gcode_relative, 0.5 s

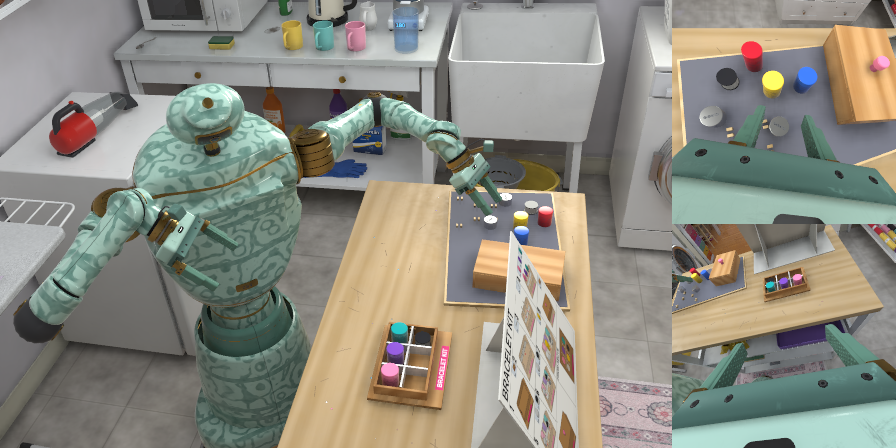R 398 -97 1101, 46 64 -62, 80 -60 -3, 110. L 329 611 941, 56 35 -75, 53 -85 0, 52. Base. Camera 1511 -267 2013, -74 28 -61, 42 91 -8

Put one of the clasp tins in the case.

T2 G91 G1 X-0.6 Y0.7 Z-17.8 A0.1 B-0.1 C0.0 S45.6
